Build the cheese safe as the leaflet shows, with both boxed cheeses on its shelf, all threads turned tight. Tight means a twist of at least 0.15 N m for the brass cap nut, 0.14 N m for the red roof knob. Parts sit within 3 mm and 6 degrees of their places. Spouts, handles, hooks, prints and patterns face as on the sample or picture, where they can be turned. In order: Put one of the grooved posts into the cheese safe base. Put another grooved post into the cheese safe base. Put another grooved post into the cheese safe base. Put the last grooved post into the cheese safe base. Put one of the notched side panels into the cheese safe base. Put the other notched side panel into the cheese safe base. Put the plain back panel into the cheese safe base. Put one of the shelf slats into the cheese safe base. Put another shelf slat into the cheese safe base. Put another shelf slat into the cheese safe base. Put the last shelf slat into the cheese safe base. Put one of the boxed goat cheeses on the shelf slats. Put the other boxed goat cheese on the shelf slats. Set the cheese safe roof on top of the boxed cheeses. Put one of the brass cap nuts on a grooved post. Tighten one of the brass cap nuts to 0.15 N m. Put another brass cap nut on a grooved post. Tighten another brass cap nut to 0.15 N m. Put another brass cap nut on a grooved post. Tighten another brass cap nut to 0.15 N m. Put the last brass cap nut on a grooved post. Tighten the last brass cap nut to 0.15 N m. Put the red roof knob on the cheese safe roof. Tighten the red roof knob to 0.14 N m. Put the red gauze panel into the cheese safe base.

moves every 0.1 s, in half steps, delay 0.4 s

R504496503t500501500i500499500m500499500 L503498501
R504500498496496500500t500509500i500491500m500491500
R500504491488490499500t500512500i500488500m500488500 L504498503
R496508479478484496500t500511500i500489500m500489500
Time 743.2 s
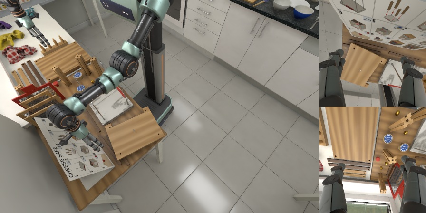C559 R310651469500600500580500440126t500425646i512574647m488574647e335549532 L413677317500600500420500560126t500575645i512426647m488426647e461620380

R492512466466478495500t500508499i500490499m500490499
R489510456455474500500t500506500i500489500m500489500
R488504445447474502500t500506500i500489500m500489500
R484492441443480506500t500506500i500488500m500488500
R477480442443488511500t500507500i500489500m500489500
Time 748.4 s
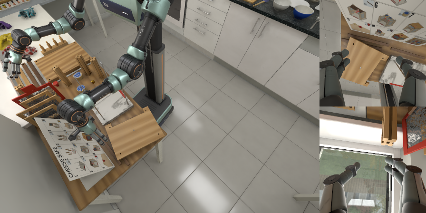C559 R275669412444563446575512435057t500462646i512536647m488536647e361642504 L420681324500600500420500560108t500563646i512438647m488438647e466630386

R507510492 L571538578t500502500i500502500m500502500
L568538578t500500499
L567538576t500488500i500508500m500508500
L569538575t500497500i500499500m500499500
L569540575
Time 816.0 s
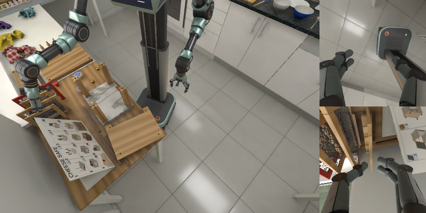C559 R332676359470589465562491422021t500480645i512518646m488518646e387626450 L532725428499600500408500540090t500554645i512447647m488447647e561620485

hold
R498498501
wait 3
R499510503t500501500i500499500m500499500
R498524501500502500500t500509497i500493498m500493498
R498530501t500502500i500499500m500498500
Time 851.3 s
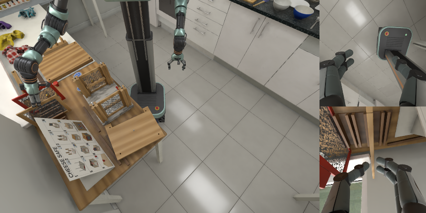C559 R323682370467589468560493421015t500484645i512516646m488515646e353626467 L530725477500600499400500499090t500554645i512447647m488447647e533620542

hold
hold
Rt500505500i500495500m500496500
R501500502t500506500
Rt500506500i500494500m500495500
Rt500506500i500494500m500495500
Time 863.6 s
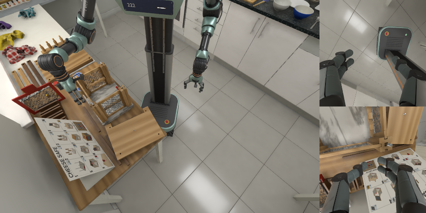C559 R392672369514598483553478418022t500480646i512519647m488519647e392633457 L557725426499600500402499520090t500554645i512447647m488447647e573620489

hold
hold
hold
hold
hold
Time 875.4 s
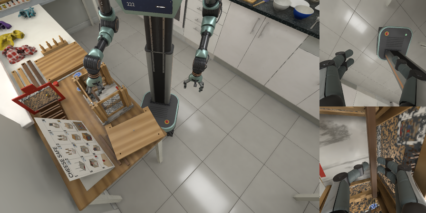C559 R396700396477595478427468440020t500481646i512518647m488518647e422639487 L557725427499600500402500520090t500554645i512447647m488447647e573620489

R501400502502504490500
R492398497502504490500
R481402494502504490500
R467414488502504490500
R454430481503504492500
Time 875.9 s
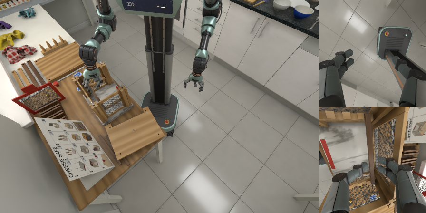C559 R398683398480596479425471441022t500480646i512519647m488519646e416637489 L557725427499600500402500520090t500554645i512447647m488447647e573620489

R440446474503504492500
R423464467502504490500
R414478463502504490500
R410492463500506491500
R404500466500506491500
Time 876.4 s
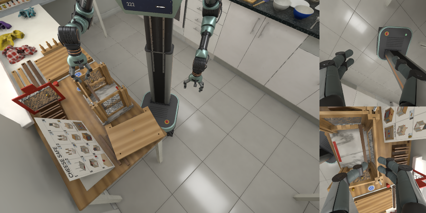C559 R391659396487597481421478443022t500480646i512519647m488519646e383625481 L557725427499600500402500520090t500554645i512447647m488447647e573620489

R402504474500504491500
R400502483500504491500
R399500495503504492500
R403498508501504493500
R409496519501504493500
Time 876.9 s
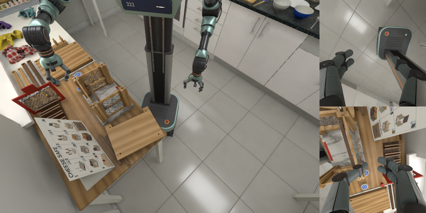C559 R367654387495598483416486447022t500480646i512519647m488519646e360601475 L557725427500600500402500520090t500554645i512447647m488447647e573620489

R425496524502502495500
R450494521500502496500
R474496515
R491498509
hold
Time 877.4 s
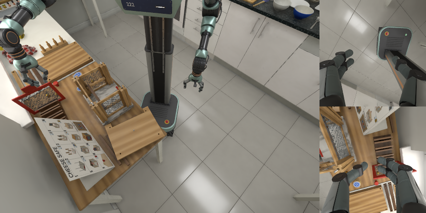C559 R340654387503599484413494450022t500480646i512519647m488519646e355590473 L556725427500600500402500520090t500554645i512447647m488447647e573620489

hold
hold
hold
R505496502
hold
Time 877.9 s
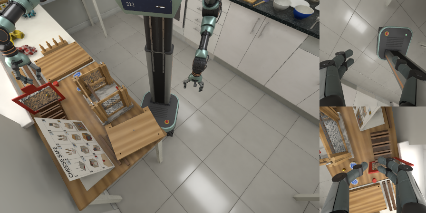C559 R332654390505599484413496451022t500480646i512519647m488519646e353585474 L557725427500600500402500520090t500554645i512447647m488447647e573620489

hold
hold
B500497502
B499487511
B499473523
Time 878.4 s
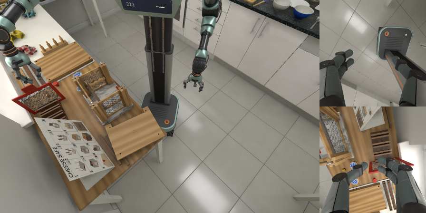C559 R333654390505599484413496451022t500480646i512519647m488519646e353584474 L556725427500600500402500520090t500554645i512447647m488447647e573620489

B499459535
R486506503501500497500 B499449543
B498443549
B498443549
B499447546
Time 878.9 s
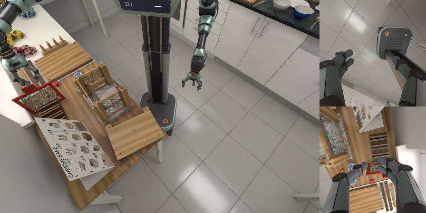C559 R331653384505599484415495447022t500480646i512519647m488519646e347584471 L552726431499600500401499515090t500554645i512447647m488447647e567620493

B499454540
R513494498 B499466530
B500479518
hold
hold
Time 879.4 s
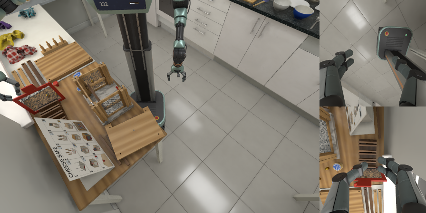C559 R316654362509599486426497432022t500480646i512519647m488519646e320585451 L526725449500600499400500497090t500554645i512447647m488447647e532620512

hold
hold
hold
hold
hold
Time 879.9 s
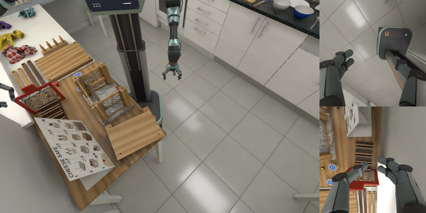C559 R315654356509599487429497429022t500480646i512519647m488519646e312585442 L521725451500600499400500493090t500554645i512447647m488447647e520620516

hold
hold
hold
R504498503
R501506502e500508500 L500508500e498508501
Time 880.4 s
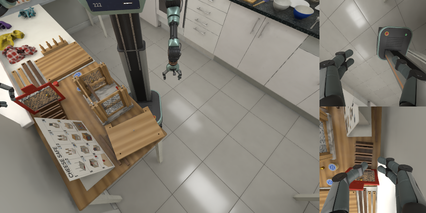C559 R314654356509599486429497429022t500480646i512519647m488519646e312585442 L520725452500600499400500493090t500554645i512447647m488447647e520620516

R498518501e500520500 L498518501e498520501
R500530500e500532500 L500530500e500532500
R503538501e500542500 L503540501e500540500
R503548501e503552501 L503550501e498546496
R503548501e504554500 L503552501e496546497
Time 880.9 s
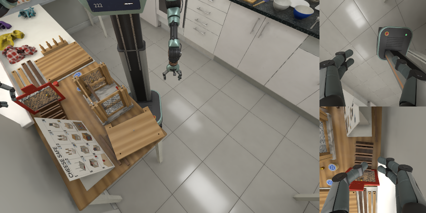C559 R315655356509599486429497429022t500480646i512519647m488519646e312586443 L520727452500600499400500493090t500554645i512447647m488447647e520620516

R503544501e502548499 L501546502e499544498
R501538502e500540500 L500540500e500542500
R501538502e500540500 L501540502e500540500
R503534501e500536500 L503536501e501538502
R503536501e500538500 L503538501e501540502
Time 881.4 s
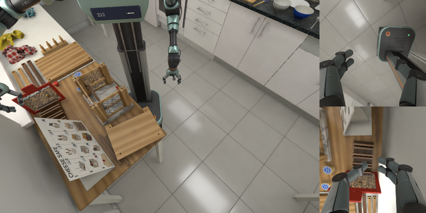C559 R315668356509599486429497429022t500480646i512519647m488519646e312598442 L520739452500600500400500493090t500554645i512447647m488447647e519631515

R503540501e500544500 L501542502e500542500
R503542501e500544500 L501544502e500544500
R501542502e500542500 L502542499e500544500
R501542502e500544500 L502542499e500544500
R503538501e500540500 L500540500e500542500
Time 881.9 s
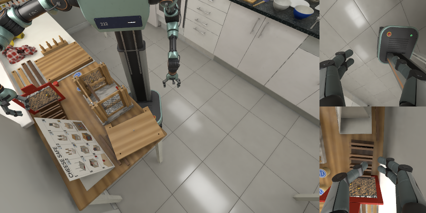C559 R315679356509599486429497429022t500480646i512519647m488519646e312609442 L520750452500600499400500493090t500554645i512447647m488447647e519643515

R503538501e500540500 L501542502e500542500
R501538502e500540500 L501540502e500540500
R501534502e498534501 L503534501e502538504
R503520501e496520500 L502522499e505530506
R503508501 L501512502e502516504
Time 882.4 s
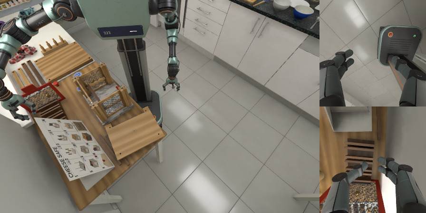C559 R315691356509599486429497429022t500480646i512519647m488519646e312621442 L520762451500600499400500493090t500554645i512447647m488447647e519655515

hold
hold
hold
hold
R504512498
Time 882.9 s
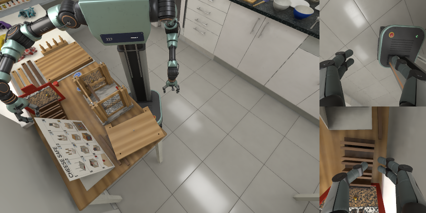C559 R315697356509599486429497429022t500480646i512519647m488519646e312628442 L520768452500600499400500493090t500554645i512447647m488447647e520663516

R505524497
R507528496
R505524497
R504514500
hold
hold
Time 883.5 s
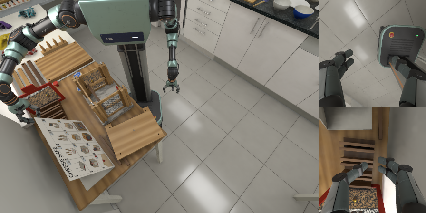C559 R315700355509599486429497429022t500480646i512519647m488519646e313633442 L520769452500600499400500493090t500554645i512447647m488447647e520663516

hold
R507502487
R513510473
R524518454
R530526440
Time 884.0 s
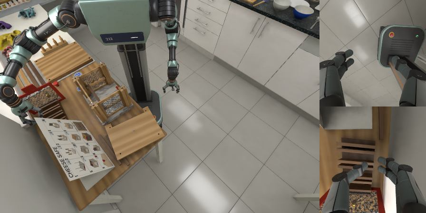C559 R316704355509599486429497429022t500480646i512519647m488519646e315637442 L520769452500600499400500493090t500554645i512447647m488447647e520663516

R534534429499498503500
R536540426
R534542434
R528544448
R518538469
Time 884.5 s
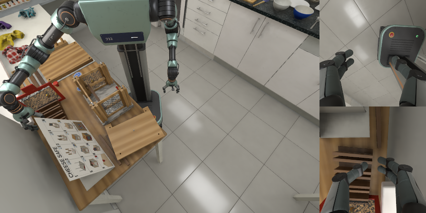C559 R320708346510599487429497429022t500480646i512519647m488519646e326651432 L520769452500600499400500493090t500554645i512447647m488447647e520663516

R509528487
R503514496
hold
hold
hold
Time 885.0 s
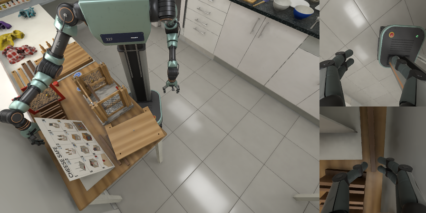C559 R327719330509599487430497429022t500480646i512519647m488519646e343660414 L520769451500600500400500493090t500554645i512447647m488447647e519663516

hold
hold
R499496503
hold
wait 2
R499508503
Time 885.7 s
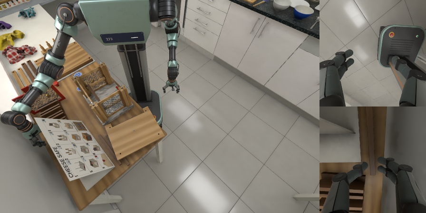C559 R328722329508599486430496429022t500480646i512519647m488519646e344660413 L520769452500600500400500493090t500554645i512447647m488447647e520663516

R499518503502502499500
R501522502
R501522502
R501516502
R501510502
R501504502
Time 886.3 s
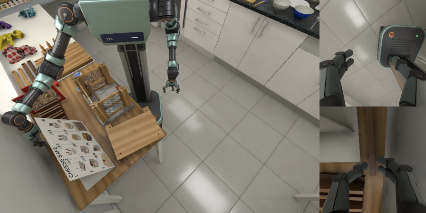C559 R327724329509599487430497429022t500480646i512519647m488519646e345660413 L520769452500600499400500493090t500554645i512447647m488447647e519663516

R501500502
hold
hold
Rt500505500i500494499m500496500
R501500502
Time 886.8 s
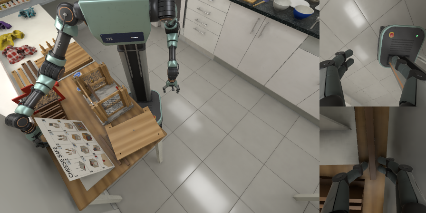C559 R327728329509599487429497429022t500480646i512519647m488519646e346660412 L520769452500600499400500493090t500554645i512447647m488447647e519663516

R501502502t500505500i500494499m500496500
Rt500505500i500495500m500496500
Rt500501500i500500501m500496500
Ri500501500m500495500
R501504502t500504499i500497499m500499500
Rt500508497i500494498m500497499
Rt500511496i500492498m500495498
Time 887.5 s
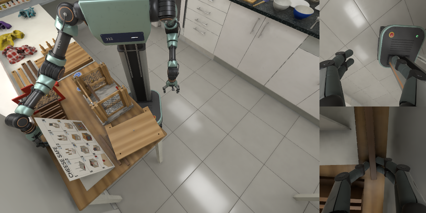C559 R327728329509599487429497429013t500485646i512514647m488515646e346660412 L520769452500600499400500493090t500554645i512447647m488447647e519663516

Rm500494498
Ri500493497
hold
hold
R501492502
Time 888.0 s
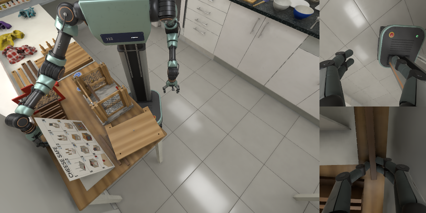C559 R327728329508599487429496429011t500486645i512514647m488515646e346660412 L520769452500600499400500493090t500554645i512447647m488447647e519663516

R502486504
R495476507
R489470514
R488468515
R491472513
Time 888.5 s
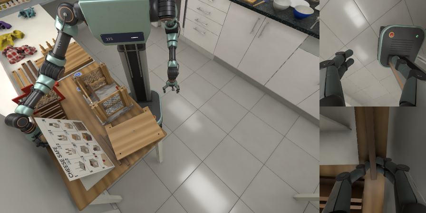C559 R327727329509599487429497429011t500486645i512513647m488515646e346660412 L520769452500600499400500493090t500554645i512447647m488447647e519663516

R496482509
R500494504t500508497i500494498m500493497
hold
hold
L501498502
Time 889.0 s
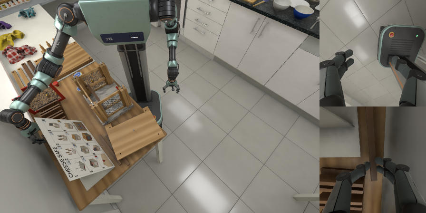C559 R325721332509599487429497429010t500487645i512512646m488515647e342659416 L520769452500600499400500493090t500554645i512447647m488447647e520663516

R501488502e500490500 L501488502e500490500
R501470502e500474500 L501472502e500474500
R501458502e500462500 L501462502e500462500
R501460502e502460499 L501462502e499462498
R501470502e502470499 L501472502e499472498
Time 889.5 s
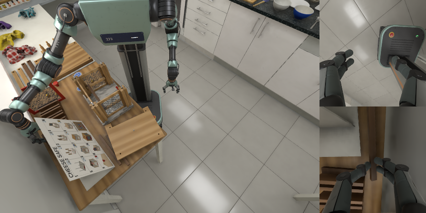C559 R325720332509599487429497429008t500488645i512511645m488514646e341659416 L520768452500600500400500493090t500554645i512447647m488447647e520663516

hold
Rt500504498i500497499m500496499
Ri500498500m500498500
R501498502t500499503i500500503m500501503 L501500502
Rm500501503
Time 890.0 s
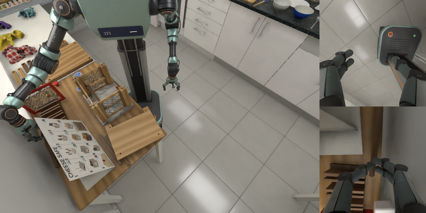C559 R325712332509599487429497429000t500493643i512508644m488510644e341651416 L520760452500600499400500493090t500554645i512447647m488447647e520655516

Ri500498502m500499502
Rt500501501i500497500m500496500
Rt500501500i500498499m500499500
Rt500505498i500496498m500497499
Rt500508496i500494497m500495497
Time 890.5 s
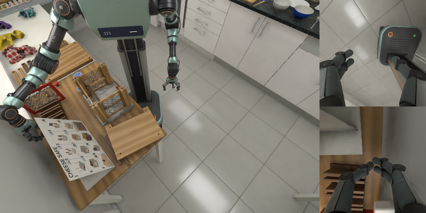C559 R325712332509599487429497429000t500494645i512507647m488509647e341651416 L520760452500600499400500493090t500554645i512447647m488447647e520655516

Rt500509496i500493497m500494497
Rt500503499i500497499m500498499
R501496502t500501500i500498500m500500501
R497486508t500496500i500502500m500504501 L505490493499502498500
R492472515t500484501i500514501m500515501 L511480481
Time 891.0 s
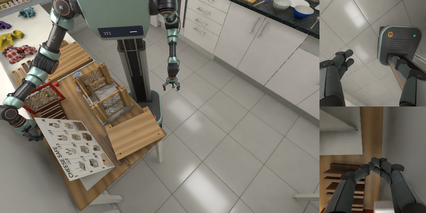C559 R325712332509599487429497429000t500496644i512504646m488505646e341651416 L520760452500600499400500493090t500554645i512447647m488447647e520655516

R488452529t500475501i500521500m500517500 L518464464497504495500
R487434540t500476500i500525500m500522500 L526448449496508493500
R493424553t500483500i500518500m500517500 L531438437495508491500
R507422562 L533434432495508489500
R529432566 L534436434495510489500
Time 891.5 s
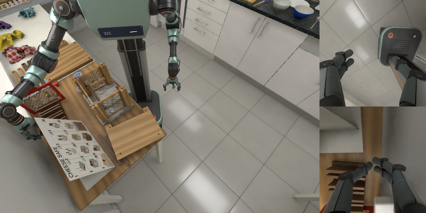C559 R324708334509599487429497429008t500487645i512511647m488513647e340650418 L522757449501600499400501494090t500554645i512447647m488447647e521655516

R551444566 L536434433495510491500
R568446560496492502500 L536432430497510490500
R574442545495480507500 L535434431496508488500
R578436535492470511500 L534434429496508488500
R577432524488464513500 L535434431496510488500
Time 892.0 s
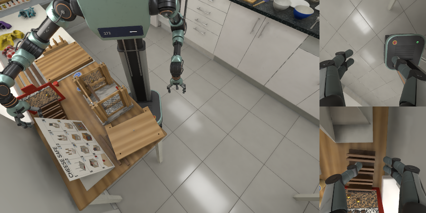C559 R326690349508599487429496429049t500466646i512532647m488533647e323639434 L530740431510599494401510503090t500554645i512447647m488447647e530657510

R572432518488462513500 L534436434497510490500
R564434512490466512500 L530442440497508490500
R551446508492474511500 L523454453496506493500
R534462505495482507500 L515466468497504495500
R517480503497490504500 L510480484
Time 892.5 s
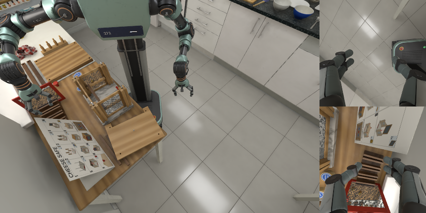C559 R346673359502598480450484415050t500466646i512532647m488533647e310614442 L539722411519598489403520511090t500554645i512447647m488447647e542660497

R505492502
hold
L499500503
hold
hold
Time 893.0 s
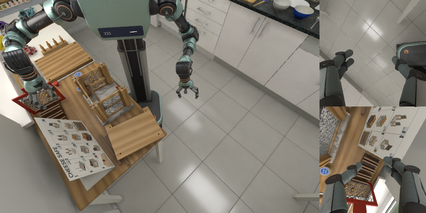C559 R356663360499597475467476409050t500466646i512532647m488533647e313622439 L544712401524596487404525514090t500554645i512447647m488447647e548661486

B499502501
B496508502
B492515503
B489522505
B486529507
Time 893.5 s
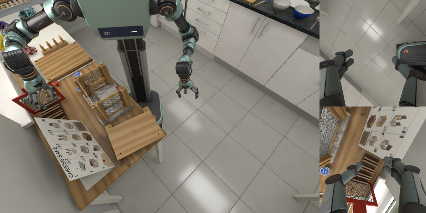C559 R356663360499597476467477409050t500466646i512532647m488533647e313623439 L544712401524596487404525514090t500554645i512447647m488447647e548661486

B482536508
B479540509
B477545511
B475549512
B472554513
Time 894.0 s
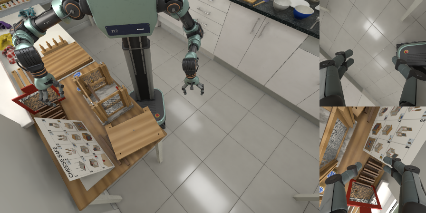C559 R369663365500597476469477408050t500466646i512532647m488533647e323622442 L556712409524596488404526512090t500554645i512447647m488447647e557661493

R504496504 B471557514
B469560514
B469561514
B468561515
B467563516
